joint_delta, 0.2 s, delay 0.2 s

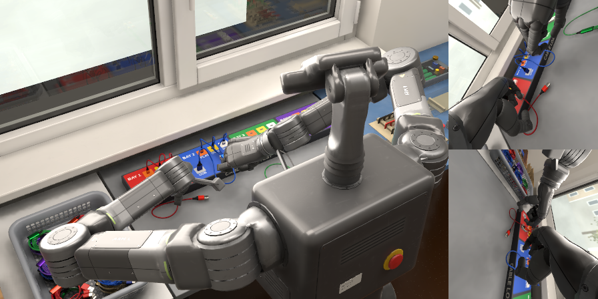R joints 94 42 -113 123 26 -41 35, 454 -60 92, 46 -7 -89, 33 94 9, 8, tips 17 31 107, 18 64 108, 6 43 74, -10 40 66, -22 39 59. L joints 69 43 -84 116 32 -58 43, 482 91 61, 17 7 -98, -79 60 -10, 16, tips 17 -25 107, 17 -69 108, 6 -43 74, -10 -40 66, -21 -39 60. Torso joints 243. Base. Camera -482 551 1160, 64 -39 -67, -52 -85 0

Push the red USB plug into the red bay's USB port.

R608594420487868627451499t500500500i500500500m500500500r500500499l500500500 L533411435477460450424500t500500501i500500500m500500500r500500499l500500499 T501 B500500500
